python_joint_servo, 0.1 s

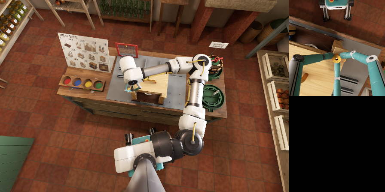R joints 96 31 -88 125 96 -91 37, 445 -14 213, -1 0 -100, 54 84 0, 15, tips 0 -15 198, 12 7 199, -11 7 199. Torso joints 378. Base. Camera 53 -16 1077, 35 -7 -93, -21 -98 0
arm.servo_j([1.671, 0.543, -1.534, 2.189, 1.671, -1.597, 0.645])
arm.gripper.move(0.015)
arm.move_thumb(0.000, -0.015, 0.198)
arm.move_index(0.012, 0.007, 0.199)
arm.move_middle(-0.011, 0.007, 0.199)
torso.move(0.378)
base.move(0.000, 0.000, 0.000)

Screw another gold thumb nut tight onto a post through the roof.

arm.servo_j([1.694, 0.549, -1.557, 2.192, 1.679, -1.571, 1.294])
arm.gripper.move(0.000)
arm.move_thumb(0.000, 0.000, 0.193)
arm.move_index(-0.007, -0.004, 0.191)
arm.move_middle(0.005, -0.007, 0.191)
